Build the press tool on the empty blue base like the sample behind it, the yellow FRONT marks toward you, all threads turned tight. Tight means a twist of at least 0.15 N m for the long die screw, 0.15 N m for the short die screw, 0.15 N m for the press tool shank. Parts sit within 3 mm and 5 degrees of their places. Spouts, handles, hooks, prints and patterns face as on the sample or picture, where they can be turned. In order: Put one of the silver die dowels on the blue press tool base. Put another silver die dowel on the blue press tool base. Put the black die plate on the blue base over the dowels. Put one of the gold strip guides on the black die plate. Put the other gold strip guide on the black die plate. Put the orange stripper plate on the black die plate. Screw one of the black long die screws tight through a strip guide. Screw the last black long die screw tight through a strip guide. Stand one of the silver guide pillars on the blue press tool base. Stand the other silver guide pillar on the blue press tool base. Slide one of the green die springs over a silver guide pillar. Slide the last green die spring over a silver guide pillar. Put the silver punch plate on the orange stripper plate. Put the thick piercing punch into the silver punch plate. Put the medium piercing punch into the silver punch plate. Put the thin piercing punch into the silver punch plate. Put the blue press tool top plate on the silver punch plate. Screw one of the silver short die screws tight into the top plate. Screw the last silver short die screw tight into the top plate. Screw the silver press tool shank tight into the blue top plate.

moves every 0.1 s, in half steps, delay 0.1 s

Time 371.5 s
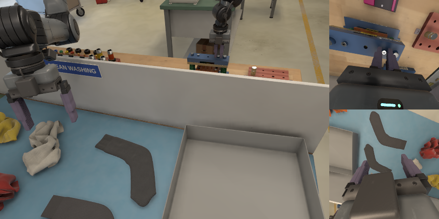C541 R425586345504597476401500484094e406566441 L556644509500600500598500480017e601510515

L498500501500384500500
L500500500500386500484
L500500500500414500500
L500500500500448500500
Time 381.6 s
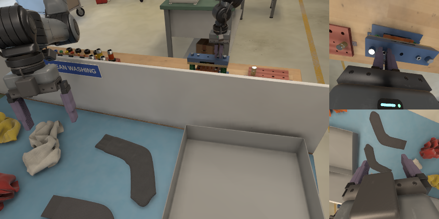C541 R425586345504597476401500484094e406566441 L556644509500600500407500537012e601511514

hold
hold
L500500500500502500510
L500500500500502500505
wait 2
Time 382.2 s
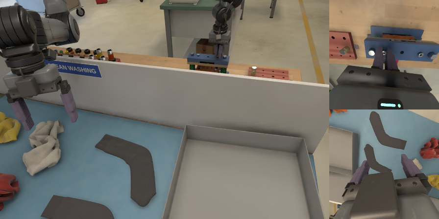C541 R425586345504597476401500484094e406566440 L556644509500600500411500545012e601511514

hold
hold
hold
hold
L500486500
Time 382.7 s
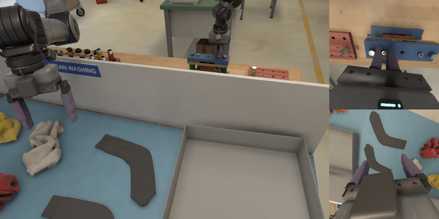C541 R425586345504597476401500484094e406566440 L556644509500600500411500545017e601511514

L503474500500496500500
L521472501500472500500
L536476500500448500520
L549484497500430500500
